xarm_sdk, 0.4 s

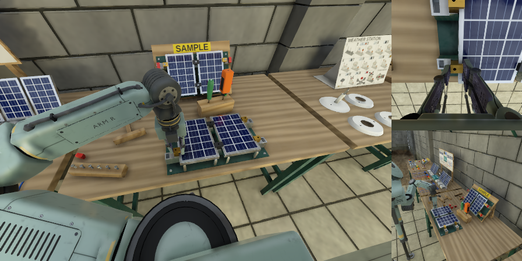R 511 1 937, 2 -2 -100, -1 -100 2, 26. Base. Head -11 49. Camera 233 -15 1340, 65 -13 -75, -20 -98 0
arm.set_servo_cartesian([510.9, 1.3, 937.3, 178.7, -0.9, -0.3])
arm.set_gripper_position(183)
base.move(0.0, 0.0, 0.0)
head.move(-11.4, 48.6)

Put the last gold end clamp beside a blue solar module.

arm.set_servo_cartesian([510.5, 1.3, 928.3, 178.6, -1.0, -0.3])
arm.set_gripper_position(113)
base.move(0.2, 0.1, 0.0)
